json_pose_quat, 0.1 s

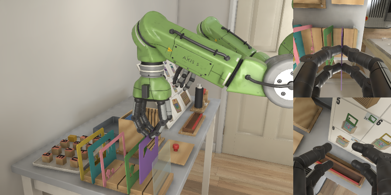R 451 -235 180, 37 21 -91, 49 -87 0, 34, tips 18 -25 147, 18 25 147, -18 25 147, -18 -25 147. L 405 198 155, -2 1 -100, -100 0 2, 0, tips 18 4 145, 18 -6 145, -18 -6 145, -18 5 145. Base. Camera 189 748 427, 37 -88 -29, -92 -39 1
{"right": {"position": [0.451, -0.235, 0.180], "rotation": [0.056, -0.944, -0.248, -0.210], "gripper": 0.034, "thumb": [0.018, -0.025, 0.147], "index": [0.018, 0.025, 0.147], "middle": [-0.018, 0.025, 0.147], "ring": [-0.018, -0.025, 0.147]}, "left": {"position": [0.405, 0.198, 0.155], "rotation": [0.005, 0.708, -0.707, -0.008], "gripper": 0.000, "thumb": [0.018, 0.004, 0.145], "index": [0.018, -0.006, 0.145], "middle": [-0.018, -0.006, 0.145], "ring": [-0.018, 0.005, 0.145]}, "base": [0.000, 0.000, 0.000]}

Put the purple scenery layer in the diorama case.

{"right": {"position": [0.450, -0.235, 0.180], "thumb": [0.018, -0.025, 0.146]}, "left": {"position": [0.391, 0.191, 0.196], "rotation": [-0.045, 0.706, -0.705, 0.041], "thumb": [0.018, -0.028, 0.121], "index": [0.018, 0.038, 0.108], "middle": [-0.018, 0.037, 0.110], "ring": [-0.018, -0.038, 0.109]}}
